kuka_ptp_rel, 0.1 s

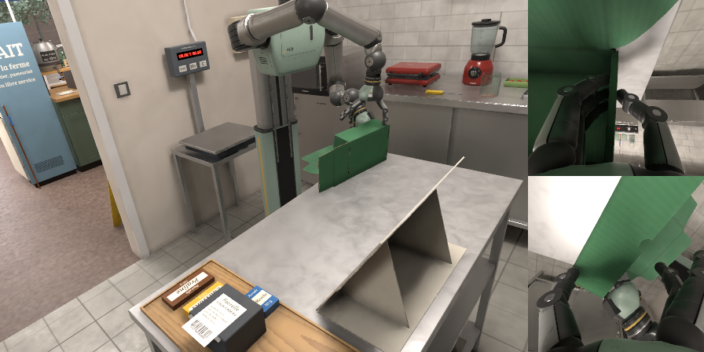R joints 106 -8 -119 89 -62 21 -37, 449 70 1044, -7 -6 -100, -73 -68 10, 114, tips 0 -66 145, 23 102 129, 0 66 147, -23 102 129. L joints -14 18 -39 122 49 -60 -98, 444 140 923, 64 0 -77, 0 100 0, 5, tips 0 8 144, 23 -15 147, 0 -14 147, -23 -14 146. Torso joints 889. Base. Camera 1394 -991 1516, -78 45 -44, 55 83 -11

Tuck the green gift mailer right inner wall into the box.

R: PTP_REL {A1 -0.37, A2 -1.03, A3 -0.48, A4 -2.10, A5 0.04, A6 0.66, A7 -0.87}
R: GRIP(108.3)
L: PTP_REL {A1 -0.03, A2 0.02, A3 -0.06, A4 0.03, A5 0.10, A6 0.05, A7 -0.06}
L: GRIP(0.0)
